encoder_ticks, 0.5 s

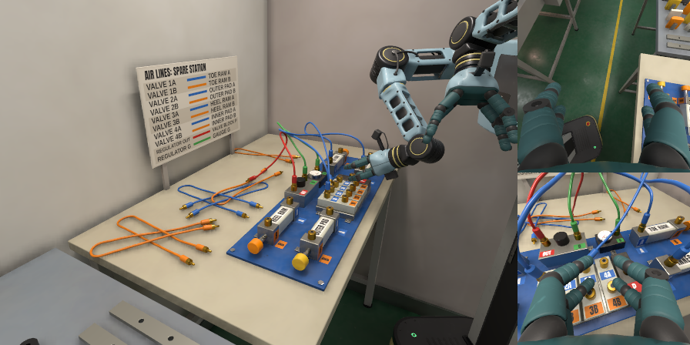R joints 94 4 -125 106 -125 108 64, 450 -118 105, 60 -61 -52, -72 -70 -1, 26, tips 19 -22 131, 19 21 131, -19 21 131, -19 -22 131. L joints 143 30 -117 131 -70 102 64, 346 203 311, 22 60 -77, 94 -35 0, 112, tips 19 66 131, 19 -66 131, -19 -66 131, -19 66 131. Torso joints 767. Base. Camera 731 776 495, 1 -92 -40, -100 -1 -2
3113,2095,621,3257,629,3271,2777,26,19,-22,131,19,21,131,-19,21,131,-19,-22,131,3669,2385,715,3542,1251,3210,2775,112,19,66,131,19,-66,131,-19,-66,131,-19,66,131,767,0,0,2048

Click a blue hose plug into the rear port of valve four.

3131,2175,772,3050,901,3214,2668,26,19,-22,131,19,21,132,-19,21,131,-19,-22,131,3669,2383,715,3542,1251,3210,2777,112,19,66,131,19,-66,131,-19,-66,131,-19,66,131,768,0,0,2048
